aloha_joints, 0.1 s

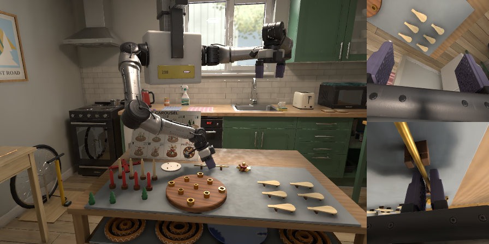R joints 47 8 -111 90 25 -50 45, 311 107 892, 18 38 -91, -90 43 0, 11. L joints 93 61 -83 115 96 -98 55, 459 300 1341, 0 0 -100, 0 100 0, 94. Torso joints 591. Base. Camera 1216 -350 1360, -92 31 -23, 33 95 -1
[1.622, 1.061, -1.443, 2.013, 1.668, -1.716, 0.962, 1.00, 0.816, 0.135, -1.938, 1.564, 0.440, -0.871, 0.777, 0.11, 0.591, 0.000, 0.000, 0.000]

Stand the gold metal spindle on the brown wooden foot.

[1.622, 1.061, -1.443, 2.013, 1.668, -1.716, 0.962, 1.00, 0.816, 0.135, -1.937, 1.564, 0.440, -0.872, 0.777, 0.00, 0.591, 0.000, 0.000, 0.000]
